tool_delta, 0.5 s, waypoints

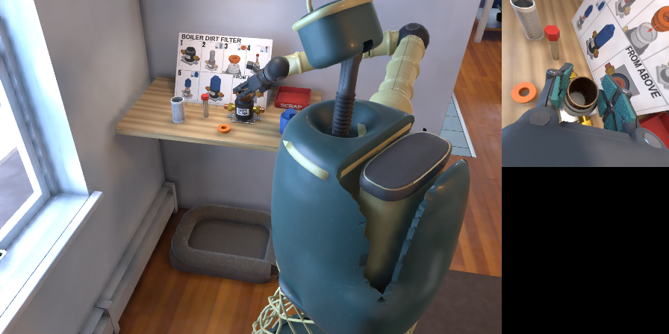R -27 856 1654, -57 65 50, 65 0 76, 53. Base. Camera 987, 0 60 80, 100 0 0

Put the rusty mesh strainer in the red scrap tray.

R567509439498500502490 B500500500
